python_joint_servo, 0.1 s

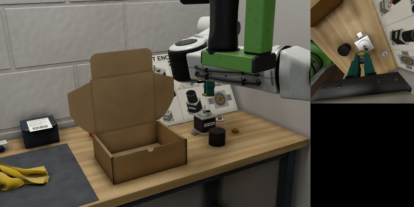R joints -9 85 80 82 96 99 -132, 898 -260 165, 0 0 -100, 86 -51 0, 16. Torso joints 343. Base. Camera 115 570 489, 76 -57 -31, -61 -79 -4
arm.servo_j([-0.153, 1.490, 1.396, 1.432, 1.679, 1.729, -2.299])
arm.gripper.move(0.016)
torso.move(0.343)
base.move(0.000, 0.000, 0.000)

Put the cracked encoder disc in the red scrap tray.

arm.servo_j([-0.183, 1.576, 1.381, 1.537, 1.566, 1.760, -2.322])
arm.gripper.move(0.009)
torso.move(0.341)
